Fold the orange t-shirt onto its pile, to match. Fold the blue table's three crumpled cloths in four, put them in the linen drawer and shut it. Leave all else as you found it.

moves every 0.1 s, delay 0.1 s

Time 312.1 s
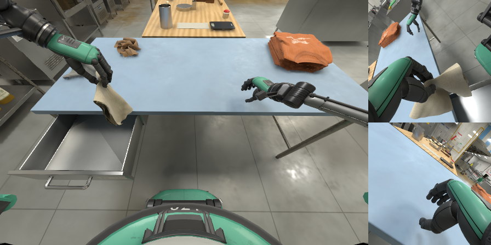C556 R572603358487594533488466593045t515517624i521577625m504577626r487577622l472579609e621545248 L425566332500600501400500492000t516457622i521442625m504443624r488447622l473445609e382557263 E500548

L460506482
L461506483500501500500
L461508483500502500500
L462508484499502500500
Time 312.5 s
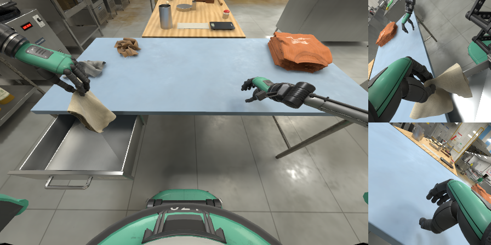C556 R572604358487594533488466593045t515517624i521577625m504577626r487577622l472579609e621545248 L408569325500600501400500494000t516457622i521442625m504443624r488447622l473445609e375551251 E500548

L464509485
L466510486499501500500
L467511487500502501500
L469511488500502501500
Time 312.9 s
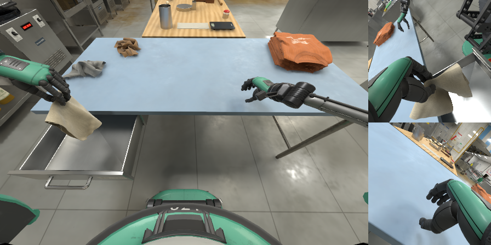C556 R572604358487594533488466593045t515517624i521577625m504577626r487577622l472579609e621545248 L393574319501600500400501497000t516457622i521442625m504443624r488447622l473445609e372546242 E500548

L471511490
L474511491499501500500e497492494
L476511492e498495495
L478512494500501500500e500500496
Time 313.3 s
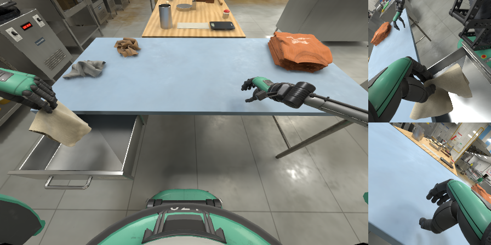C556 R572603358487594533488466593045t515517624i521577625m504577626r487577622l472579609e621544248 L381578315501600500400501498000t516457622i521442625m504443624r488447622l473445609e370543239 E500548

L480514495500501501500e500501500
L482517495500501501500
L483520496
L484520497500501500500
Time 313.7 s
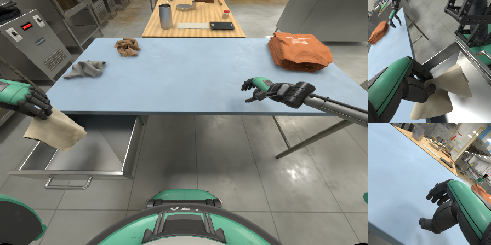C556 R572604358487594533488466593045t515517624i521577625m504577626r487577622l472579609e621545248 L373586313500600500400500499000t516457622i521442625m504443624r488447622l473445609e371545238 E500548

L486521497
L488521497
L489520498
L491519498500501501500
